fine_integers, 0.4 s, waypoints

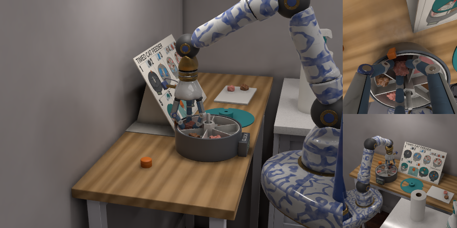R 441 185 78, -1 -1 -100, -38 -92 1, 30, tips 0 -22 147, 20 11 146, -21 12 147. Base. Camera -459 1245 641, 63 -69 -36, -74 -67 -2
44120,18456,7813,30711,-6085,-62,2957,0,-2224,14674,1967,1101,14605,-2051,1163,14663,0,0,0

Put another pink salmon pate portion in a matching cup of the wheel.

44088,18466,7767,30734,-6165,162,3488,0,-2420,14696,2192,1215,14621,-2245,1288,14688,-2,12,9
